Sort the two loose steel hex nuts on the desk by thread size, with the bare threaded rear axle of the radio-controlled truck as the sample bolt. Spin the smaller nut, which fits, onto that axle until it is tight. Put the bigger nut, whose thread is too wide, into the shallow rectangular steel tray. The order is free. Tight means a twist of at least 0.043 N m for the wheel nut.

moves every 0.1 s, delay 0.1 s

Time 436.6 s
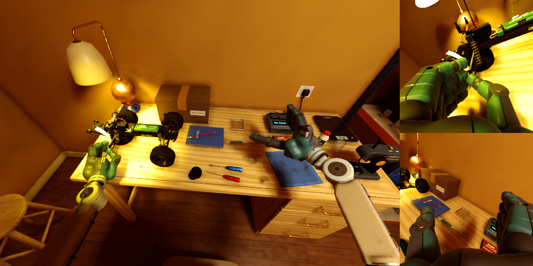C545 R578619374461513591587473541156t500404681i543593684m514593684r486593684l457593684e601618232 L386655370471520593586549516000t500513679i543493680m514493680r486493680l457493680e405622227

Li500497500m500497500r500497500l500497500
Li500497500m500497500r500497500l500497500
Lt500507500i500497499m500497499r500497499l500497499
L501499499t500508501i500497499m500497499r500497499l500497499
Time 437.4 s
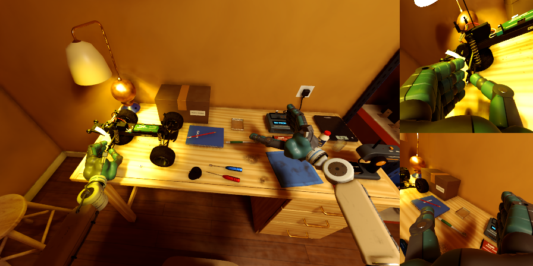C545 R578619374461513591587473541156t500404681i543593684m514593684r486593684l457593684e601618232 L387656369470521593586548517014t500524680i543485680m514485680r486485680l457485680e406622227

Lt500498500i500502501m500502501r500502501l500502501
Lt500497500i500502501m500502501r500502501l500502501
Li500500501m500500501r500500501l500500501
Li500499501m500499501r500499501l500499501
L500500499i500499501m500499501r500499501l500499501
L500502499i500499501m500499501r500499501l500499501
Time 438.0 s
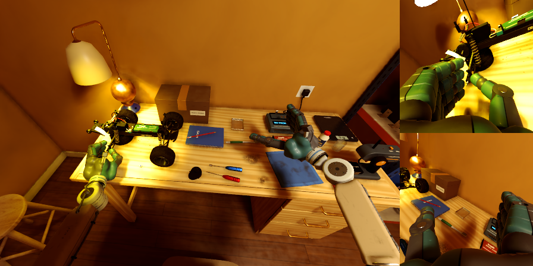C545 R578619374461513591587473541156t500404681i543593684m514593684r486593684l457593684e601618232 L387655369470521593586548517014t500524681i543484682m514484682r486484682l457484682e406622227

L500503499t500499500i500499501m500499501r500499501l500499501
hold
hold
hold
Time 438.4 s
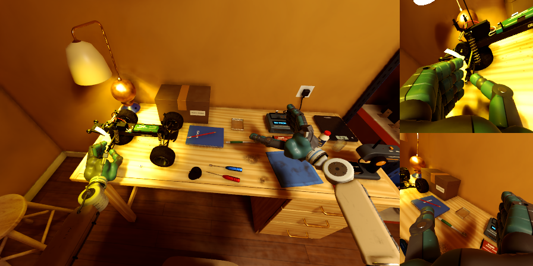C545 R578619374461513591587473541156t500404681i543593684m514593684r486593684l457593684e601618232 L387657369471521593586548517015t500523681i543482683m514482683r486482683l457482683e406622227

Lt500494500i500507497m500507497r500507497l500507497
hold
Lt500493500i500507498m500507498r500507498l500507498
Lt500493499i500506498m500506498r500506498l500506498
Lt500492499i500506498m500506498r500506498l500506498
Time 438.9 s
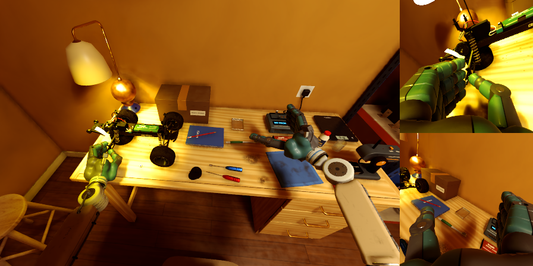C545 R578619374461513591587473541156t500404681i543593684m514593684r486593684l457593684e601618232 L387657369470521593586548517005t500519681i543488681m514488681r486488681l457488681e406622227

Lt500491498i500507497m500507497r500507497l500507497
Lt500490497i500507497m500507497r500507497l500507497
Lt500488496i500507497m500507497r500507497l500507497
hold
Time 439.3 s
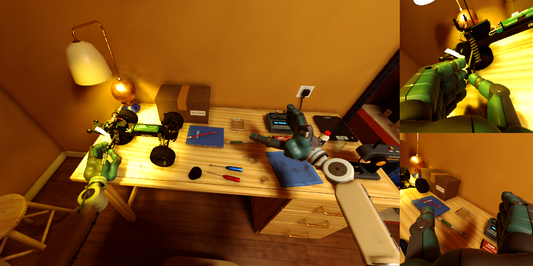C545 R578619374461513591587473541156t500404681i543593684m514593684r486593684l457593684e601618232 L387657369471521593586548516003t500519682i543489681m514489681r486489681l457489681e406622227

Li500507497m500507497r500507497l500507497
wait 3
L501497500
L501496500
L501495500
L501494500
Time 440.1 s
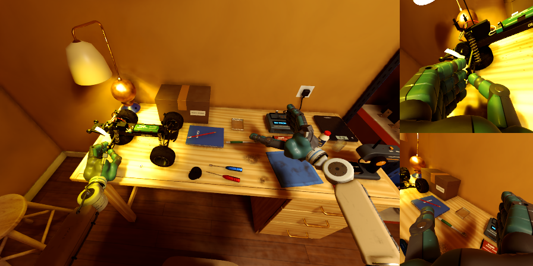C545 R578619374461513591587473541156t500404681i543593684m514593684r486593684l457593684e601618232 L387657369471521593586548516003t500518682i543490681m514490681r486489681l457490681e406622227

L501495500i500507497m500507497r500507497l500507497
Lt500490496r500507497
L501498500t500490496i500507497m500507497l500507497
Lt500491496
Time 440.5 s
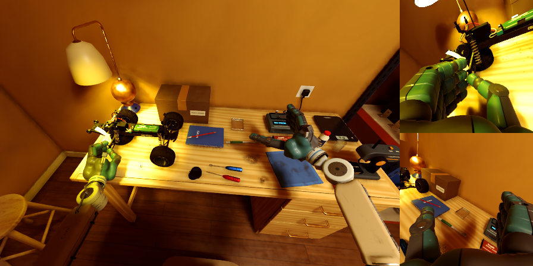C545 R578619374461513591587473541156t500404681i543593684m514593684r486593684l457593684e601618232 L387655369471521593586548516000t500514680i543491680m514492680r486491680l457492680e405622227

Li500506497m500506497r500506497l500506497
hold
Li500506498m500506498r500506498l500506498
Li500505498m500505498r500505498l500505498
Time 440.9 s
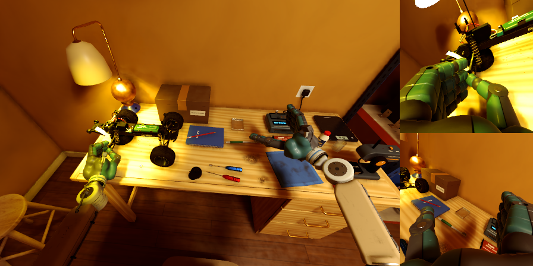C545 R578619374461513591587473541156t500404681i543593684m514593684r486593684l457593684e601618232 L387655370471520593586549516000t500512679i543493680m514493680r486493680l457493680e405622227

Lt500504499i500497500m500497500r500497500l500497500
hold
Lt500504499i500497500m500497500r500497500l500497500
Lt500505499i500497500m500497500r500497500l500497500
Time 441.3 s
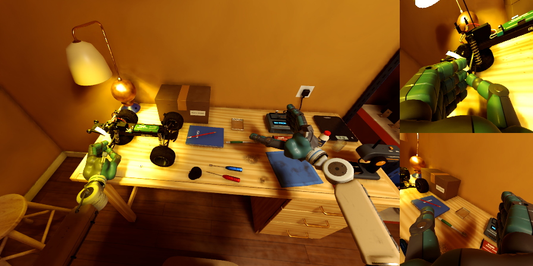C545 R578619374461513591587473541156t500404681i543593684m514593684r486593684l457593684e601618232 L387655369471520593586549516000t500513678i543490680m514490680r486490680l457490680e405622227

Lt500506500i500496500m500496500r500496500l500496500
Lt500508502i500496500m500496500r500496500l500496500
Li500495501m500495501r500495501l500495501
Lt500504502i500497502m500497502r500497502l500497502
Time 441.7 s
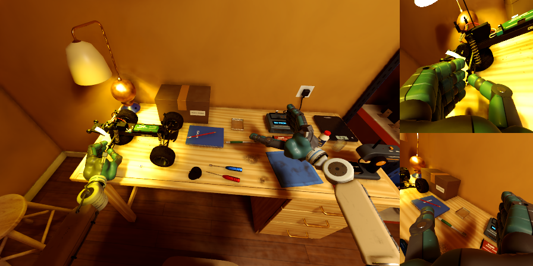C545 R578619374461513591587473541156t500404681i543593684m514593684r486593684l457593684e601618232 L387656369470521593586548517007t500519678i543486680m514486680r486486680l457486680e406622227

Li500500501m500500501r500500501l500500501
Li500501501m500501501r500501501l500501501
Li500500501m500500501r500500501l500500501
hold
Li500499501m500499501r500499501l500499501
L500500499i500499501m500499501r500499501l500499501
L500503499
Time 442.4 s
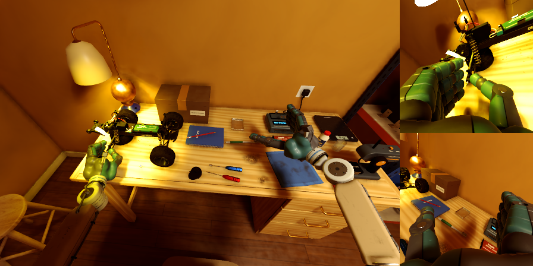C545 R578619374461513591587473541156t500404681i543593684m514593684r486593684l457593684e601618232 L387656369470521593586548517014t500523680i543483683m514483683r486483683l457483683e406622227

L500503500
L500501500
hold
hold
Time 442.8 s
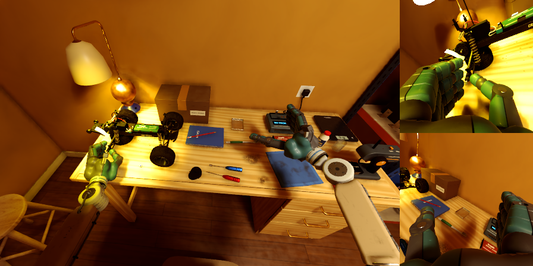C545 R578619374461513591587473541156t500404681i543593684m514593684r486593684l457593684e601618232 L387657369470521593586548517014t500523680i543482683m514482683r486482683l457482683e406622227

hold
Lt500495501i500507498m500507498r500507498l500507498
hold
Lt500494500i500507498m500507498r500507498l500507498
Lt500493499i500507497m500507497r500507497l500507497
Lt500492498i500507497m500507497r500507497l500507497
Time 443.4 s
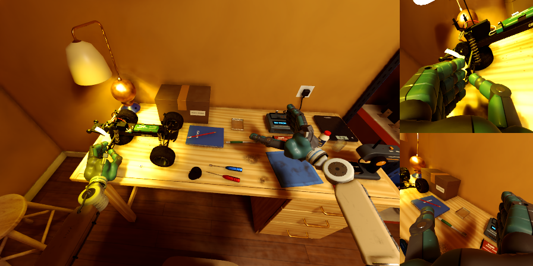C545 R578619374461513591587473541156t500404681i543593684m514593684r486593684l457593684e601618232 L387657369470521593586548517006t500520681i543488682m514488682r486488682l457488682e406622227

L501498499t500491498i500507497m500507497r500507497l500507497
Lt500491497i500507497m500507497r500507497l500507497
Lt500490497i500507497m500507497r500507497l500507497
Lt500488496
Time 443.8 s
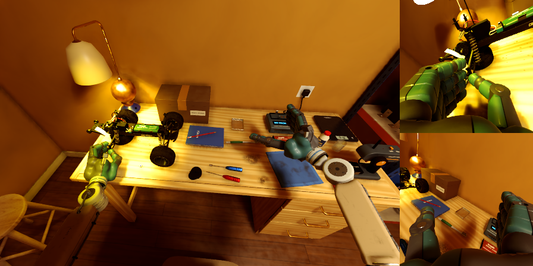C545 R578619374461513591587473541156t500404681i543593684m514593684r486593684l457593684e601618232 L387657369471521593586548516004t500519681i543490681m514490681r486489681l457490681e406622227

Li500507497m500507497r500507497l500507497
hold
hold
L501497500t500490496
L501496500
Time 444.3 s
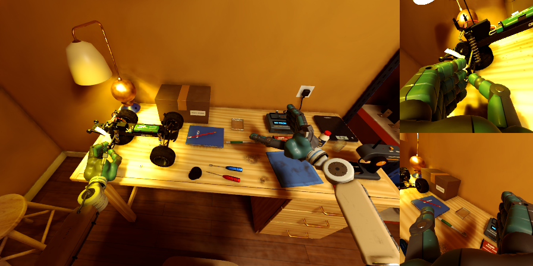C545 R578619374461513591587473541156t500404681i543593684m514593684r486593684l457593684e601618232 L387657369471521593586548516003t500519681i543490681m514490681r486490681l457490681e406622227

L501495500
L501495500
L502495499i500507497m500507497r500507497l500507497
Li500507497r500507497
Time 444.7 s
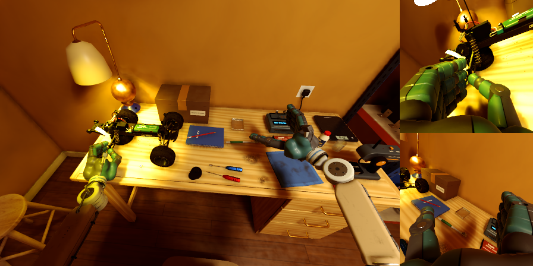C545 R578619374461513591587473541156t500404681i543593684m514593684r486593684l457593684e601618232 L386656369471521593586548516001t500518681i543491681m514491681r486491681l457491681e405622227

Lm500507497l500507497
Lt500492497i500507497r500507497
L501499500t500492497
Lm500507497l500507497
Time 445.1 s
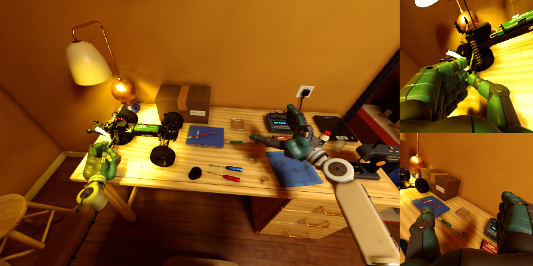C545 R578619374461513591587473541156t500404681i543593684m514593684r486593684l457593684e601618232 L386655369470520593586549517000t500515680i543492680m514492680r486492680l457492680e405622227

Lt500493497i500507497r500507497
Lt500493497
Lm500506497l500506497
Lm500506497l500506497
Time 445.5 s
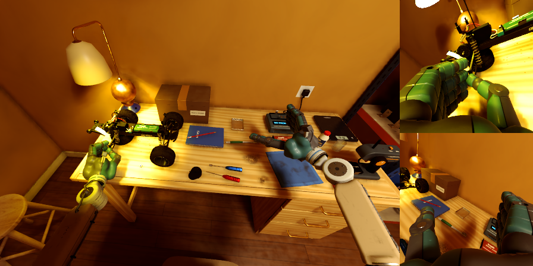C545 R578619374461513591587473541156t500404681i543593684m514593684r486593684l457593684e601618232 L386655370470520593586549517000t500513679i543494680m514494680r486494680l457494680e405622228

Lt500505500i500494502m500494502r500494502l500494502
hold
Lt500505500i500493503m500493503r500493503l500493503
Lt500507501i500493503m500493503r500493503l500493503
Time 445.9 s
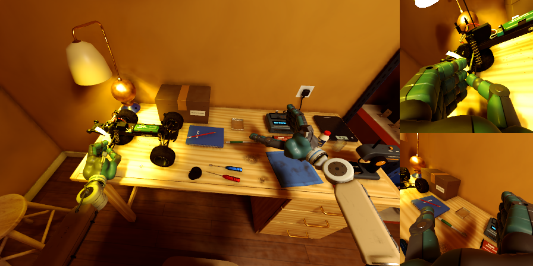C545 R578619374461513591587473541156t500404681i543593684m514593684r486593684l457593684e601618232 L387655370471521593586548516000t500514678i543490681m514490681r486490681l457490681e405622228

Lt500508502i500493502m500493502r500493502l500494502
Lt500509502
Li500498500m500498500r500498500l500498500
Lt500503501
